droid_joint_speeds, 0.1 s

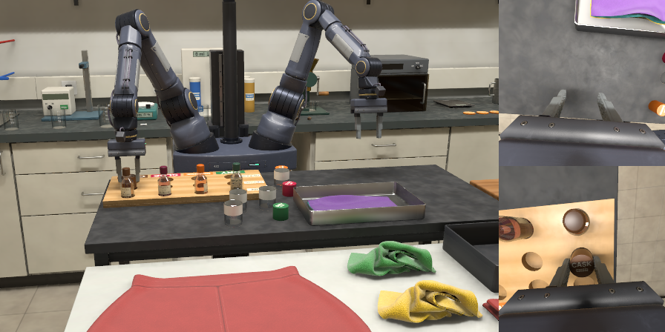R joints 17 20 -8 112 -23 38 -7, 395 -370 59, 7 0 -100, -1 -100 0, 43. L joints -21 3 -55 111 -11 49 -29, 355 421 157, 17 0 -99, -1 -100 0, 59. Torso joints 535. Base. Camera 2005 -223 550, -95 14 -28, 15 99 -1

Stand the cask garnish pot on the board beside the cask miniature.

[0.01, 0.03, -0.02, 0.05, -0.02, -0.08, 0.01, 0.63, 0.00, 0.00, 0.00, 0.00, 0.00, 0.00, 0.00, 0.46, 0.000, 0.000, 0.000, 0.00]
